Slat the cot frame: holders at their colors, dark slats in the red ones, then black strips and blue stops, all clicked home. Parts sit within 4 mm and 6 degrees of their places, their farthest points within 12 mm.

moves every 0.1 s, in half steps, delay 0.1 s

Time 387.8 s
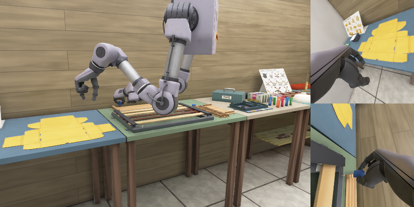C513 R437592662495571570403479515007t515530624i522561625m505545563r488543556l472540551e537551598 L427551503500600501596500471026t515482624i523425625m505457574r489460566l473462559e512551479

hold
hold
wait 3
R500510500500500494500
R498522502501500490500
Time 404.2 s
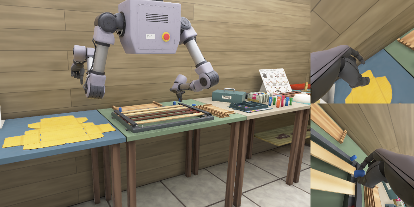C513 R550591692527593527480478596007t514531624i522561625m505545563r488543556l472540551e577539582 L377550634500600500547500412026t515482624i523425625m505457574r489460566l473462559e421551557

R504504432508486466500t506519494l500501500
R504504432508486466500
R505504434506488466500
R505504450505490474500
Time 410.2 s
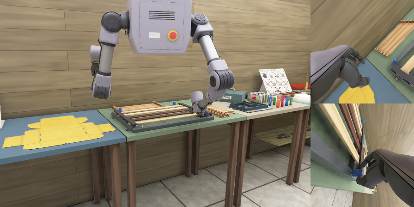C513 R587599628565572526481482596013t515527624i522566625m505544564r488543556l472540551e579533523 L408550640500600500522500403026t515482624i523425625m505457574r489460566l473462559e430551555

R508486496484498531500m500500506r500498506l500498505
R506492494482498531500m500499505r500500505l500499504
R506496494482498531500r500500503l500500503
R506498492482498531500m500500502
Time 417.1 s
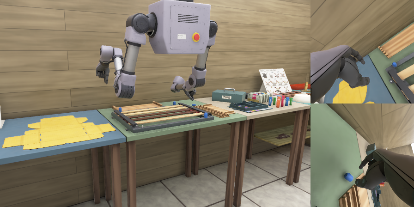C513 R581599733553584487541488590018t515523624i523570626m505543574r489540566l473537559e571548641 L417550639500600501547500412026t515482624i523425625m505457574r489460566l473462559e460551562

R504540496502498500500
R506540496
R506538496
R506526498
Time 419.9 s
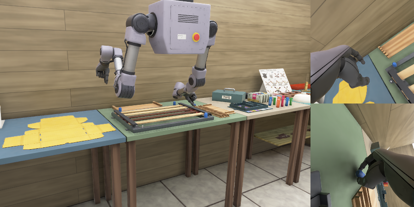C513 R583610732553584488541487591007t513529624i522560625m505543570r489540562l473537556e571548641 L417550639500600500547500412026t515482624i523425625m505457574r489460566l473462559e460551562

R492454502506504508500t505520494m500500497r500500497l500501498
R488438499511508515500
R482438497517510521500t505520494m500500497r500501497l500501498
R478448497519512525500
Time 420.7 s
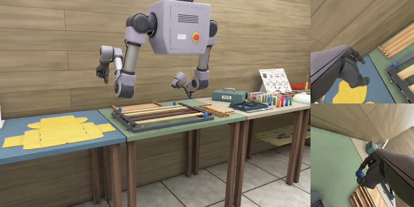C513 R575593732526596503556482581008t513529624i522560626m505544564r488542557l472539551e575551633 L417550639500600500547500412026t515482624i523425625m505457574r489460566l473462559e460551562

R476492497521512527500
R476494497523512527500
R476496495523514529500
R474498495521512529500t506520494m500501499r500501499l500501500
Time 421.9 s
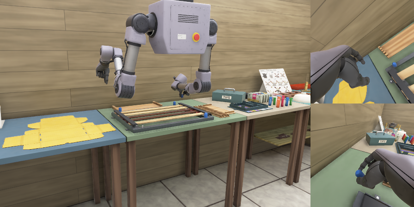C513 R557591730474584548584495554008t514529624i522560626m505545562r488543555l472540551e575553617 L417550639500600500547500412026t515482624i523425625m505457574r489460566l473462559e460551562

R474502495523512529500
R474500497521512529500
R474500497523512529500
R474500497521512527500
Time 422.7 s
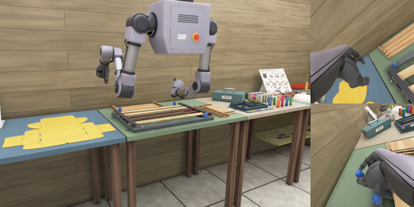C513 R547590730458555572590513542008t514529624i522560626m505545562r488543555l472540551e573553610 L417550639500600500547500412026t515482624i523425625m505457574r489460566l473462559e460551562

hold
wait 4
R502500502500502500500
hold
hold
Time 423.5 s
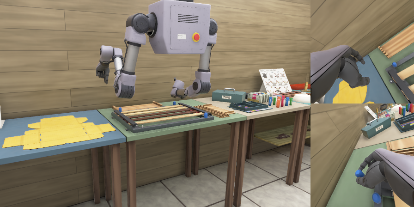C513 R547590730458554573590514542008t514529624i522560626m505545562r488543555l472540551e573553610 L417550639500600500547500412026t515482624i523425625m505457574r489460566l473462559e460551562

hold
B499501500
B496502503
B490505509
B483509516
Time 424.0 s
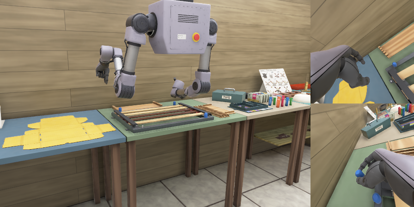C513 R546590729458554573590514542008t514529624i522560626m505545562r488543555l472540551e573553609 L416550638500600501547500412026t515482624i523425625m505457574r489460566l473462559e460551561

R498500496 B475513523
B468516530
B462518536
B455521541
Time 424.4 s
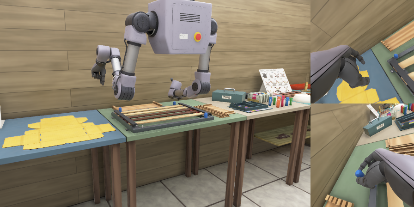C513 R537590719454554570587514547008t514529624i522560626m505545562r488543555l472540551e571553601 L413550620500600501552500415026t515482624i523425625m505457574r489460566l473462559e461551546

B449524546
B445526551
B441527554
B438528556
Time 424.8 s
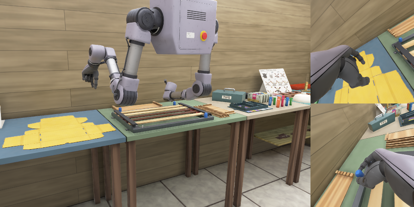C513 R522590699446554564581514557008t514529624i522560626m505545562r488543555l472540551e569553583 L410550587500600501562500421026t515482624i523425625m505457574r489460566l473462559e468551514

B435529560
B434530561
B433530561
B433530561
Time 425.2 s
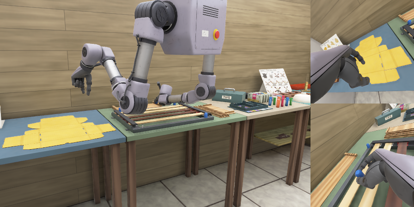C513 R502590662435554553569514571008t514529624i522560626m505545562r488543555l472540551e570553560 L414550531500600501575500434026t515482624i523425625m505457574r489460566l473462559e482551475

B434529560
B437529558
B440528555
B444526552
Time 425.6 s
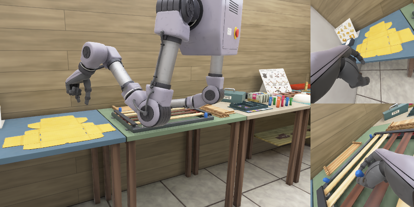C513 R491590625427555540555514582008t514529624i522560626m505545562r488543555l472540551e575553536 L427550480500600501586500449026t515482624i523425625m505457574r489460566l473462559e504551437

B448524547
B453522543
R500500502 B458520539
B464517533
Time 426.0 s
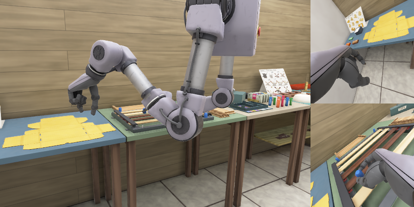C513 R486590594422554530543514589008t514529624i522560626m505545562r488543555l472540551e582553518 L444550442500600501592501461026t515482624i523425625m505457574r489460566l473462559e526551409

B471514527
B478511521
B486507514
B493504506
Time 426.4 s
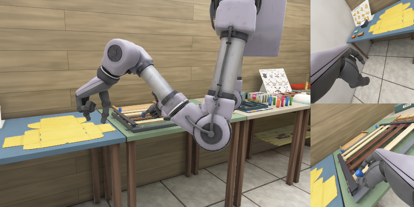C513 R486590576419555523535514593008t514529624i522560626m505545562r488543555l472540551e588553508 L456551420500600501595500469026t515482624i523425625m505457574r489460566l473462559e541551395

hold
hold
hold
hold
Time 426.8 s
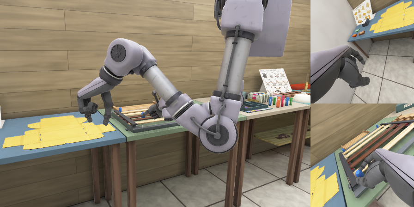C513 R486590574419554522534514593008t514529624i522560626m505545562r488543555l472540551e589553507 L458550418500600500596501470026t515482624i523425625m505457574r489460566l473462559e543551394

hold
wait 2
R498512502498500500500
R498524502
R496538502496498502500
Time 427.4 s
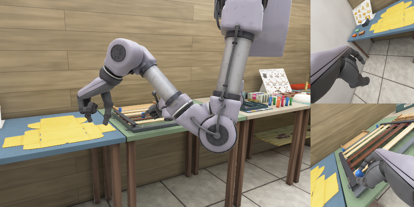C513 R485591574419555522534514593008t514529624i522560626m505545562r488543555l472540551e589553507 L458550418500600500596500470026t515482624i523425625m505457574r489460566l473462559e543551394

R496548502494498502500
R498544502
R500534502
R500528500
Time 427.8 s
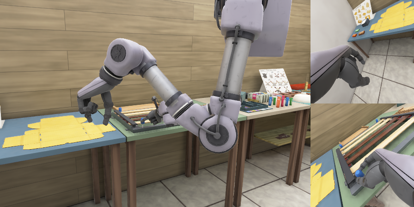C513 R485599574418554519533517593008t514529624i522560626m505545562r488543555l472540551e587553510 L458550418500600500596500470026t515482624i523425625m505457574r489460566l473462559e543551394

R500522500
R500516500
R500510500
R500504500
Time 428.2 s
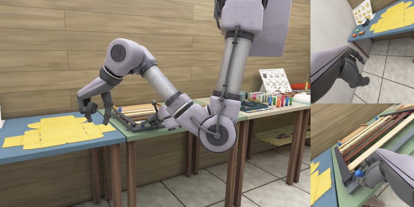C513 R485604574418554519533517593008t514529624i522560626m505545562r488543555l472540551e586553512 L458550418500600500596500470026t515482624i523425625m505457574r489460566l473462559e543551394

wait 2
Rt502511497i499490496
Rt499500500i500499500
Rt500499500i500501500
hold
Rt500499500i500501500
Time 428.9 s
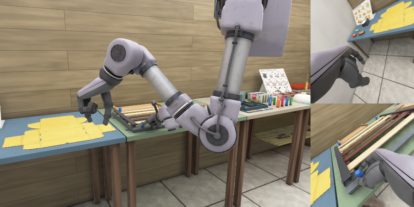C513 R485605574418554519533517593011t514527624i522561626m505545562r488543555l472540551e586553512 L458550418500600500596500470026t515482624i523425625m505457574r489460566l473462559e543551394

R500496500
R500478500t500495500i500505500m500500501r500500501
R498462500500500498500t501494500i501508500m500499505r500498505l500498504
R496464498497498486500t501496500m500499506r500499505l501498505
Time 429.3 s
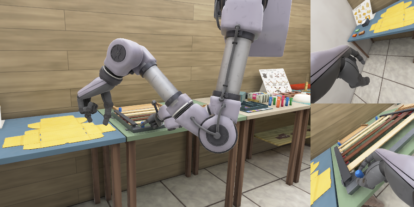C513 R485604574418555519533517593013t514526624i522563626m505545562r488543555l472540551e587553511 L458550418500600500596500470026t515482624i523425625m505457574r489460566l473462559e543551394

R494476496493496472500t500499500m500500506r500499505l501498506
R492484494490496463500t500501500i500501500m500500506r500499505l500499504
R492492492490496461500m500499505r500499505l500500503
R492496492490496461500t500501500m500499504r500499504
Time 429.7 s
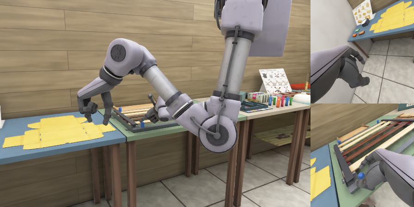C513 R484598573428568515534515593020t515522624i523570626m505544570r489541562l473538558e583553508 L458550418500600500596500470026t515482624i523425625m505457574r489460566l473462559e543551394

R492496494490494461500l500500501
R492496494490494463500
R492498494492496464500
R492498492492496462500
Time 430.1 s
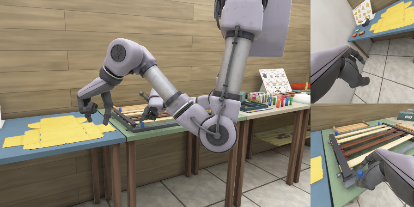C513 R484598571449586507534513593019t515523624i523570626m505543574r489540566l473538559e573551509 L458550418500600500596500470026t515482624i523425625m505457574r489460566l473462559e543551394

R492496494490496461500
R492496496490496463500
R492498494490494461500
R492496492492494464500i500499499
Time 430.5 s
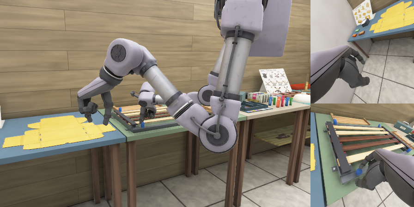C513 R483598570474597500535510593019t515523624i523571626m505543574r489540566l473538559e561548511 L458550418500600500596500470026t515482624i523425625m505457574r489460566l473462559e543551394

R492494492492496466500
R498504492493498478500i500497499
R502518494
R508528496
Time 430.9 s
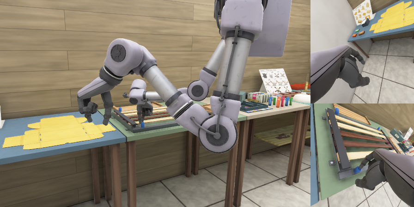C513 R483597568497600494533507594019t515523624i523570625m505543574r489540566l473538559e551544514 L458550418500600500596501470026t515482624i523425625m505457574r489460566l473462559e543551394

R508536494i500501501
R511538491i500504502
R511540487i501507503
R509540482i501510504
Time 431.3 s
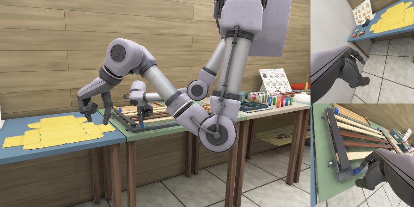C513 R483598570497600496534505594015t515523624i522562622m505543574r489540566l473538559e551544514 L457550418500600501596501470026t515482624i523425625m505457574r489460566l473462559e543551394

Ri501512505
Ri501513505
Ri501514505
Rt500498500i502517504
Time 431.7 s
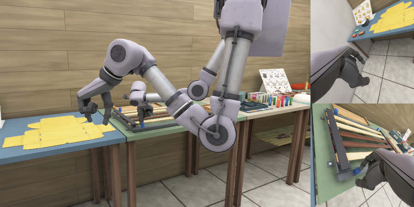C513 R483598570496600497534504594016t515523624i522564623m505543574r489540566l473538559e551544514 L458551418500600501596501470026t515482624i523425625m505457574r489460566l473462559e543551394

R507532484t500494500i502522504
R505520486t500491500i503528503
R503498490492498498500t500491500i503532501
R500472496i503532499
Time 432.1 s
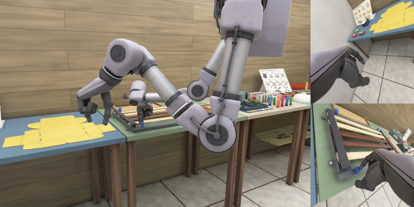C513 R483598569497600497534504594021t515520624i522567625m505543574r489540566l473538559e551544513 L457551418500600501596501470026t515482624i523425625m505457574r489460566l473462559e543551394

R502440504i502525497
R500410504i499493500
R502404498i498483501
R506406496i498483501
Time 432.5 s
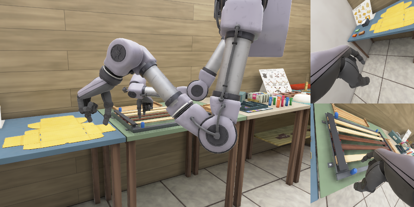C513 R483586568498600494533507594044t515512624i525598625m505543574r489540566l473538559e550544513 L458550418500600500596500470026t515482624i523425625m505457574r489460566l473462559e543551394

R504428498
R504452498
R502476498
R500492500
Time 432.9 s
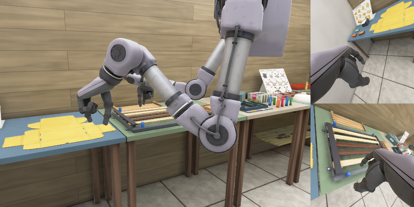C513 R484571567497600493533507594035t515512624i524581626m505543574r489540566l473538559e548542512 L458550418500600500596500470026t515482624i523425625m505457574r489460566l473462559e543551394

hold
hold
hold
hold
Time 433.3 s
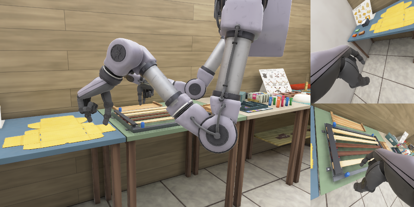C513 R484570567498600493533507594035t515512624i524581626m505543574r489540566l473538559e547542512 L458550418500600500596500470026t515482624i523425625m505457574r489460566l473462559e543551394

hold
hold
hold
hold
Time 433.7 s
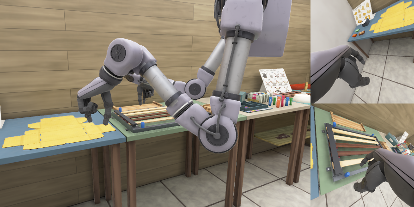C513 R484570567498600493533507594035t515512624i524581626m505543574r489540566l473538559e547542512 L458550418500600500596500470026t515482624i523425625m505457574r489460566l473462559e543551394

hold
hold
hold
hold
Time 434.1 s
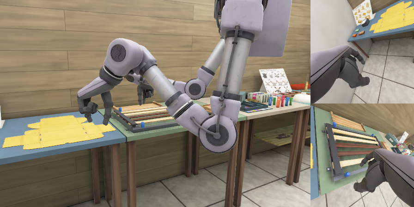C513 R484570567498600493533507594035t515512624i524581626m505543574r489540566l473538559e547542512 L458550418500600500596500470026t515482624i523425625m505457574r489460566l473462559e543551394

done
